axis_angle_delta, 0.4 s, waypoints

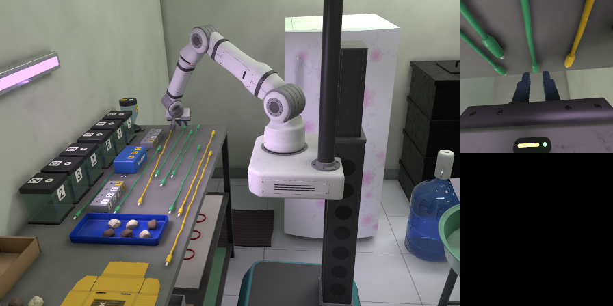R 569 -474 837, 3 -71 -70, 100 4 0, 21. Base. Camera 7 1367 1518, 16 -90 -41, -99 -16 -5

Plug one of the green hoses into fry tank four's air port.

position: 0.0 -1.5 -2.2; rotation: -0.17 -0.19 0.97 0.3
base: 0.0 0.0 0.0
